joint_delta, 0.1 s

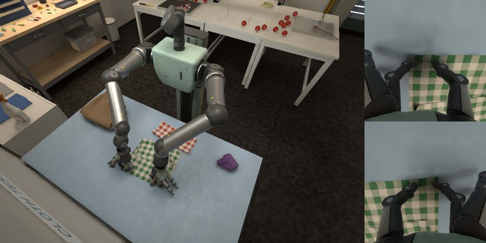R joints 100 -1 -126 62 -53 12 -116, 692 -9 819, 26 4 -96, 9 -100 -1, 29, tips 0 -24 145, 23 102 129, 0 23 147, -23 103 129. L joints 103 29 -125 83 -53 3 -121, 664 214 818, 25 -1 -97, 5 -100 3, 29, tips 0 24 145, 23 -102 129, 0 -22 146, -23 -103 129. Torso joints 671. Base. Camera 874 486 1824, -52 -30 -80, -49 87 0

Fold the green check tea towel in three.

R498497499494501502498501t500500500i500500500m500501500r500500500 L496499499497503501498501t500500500i500500500m500499501r500501501 B500500500
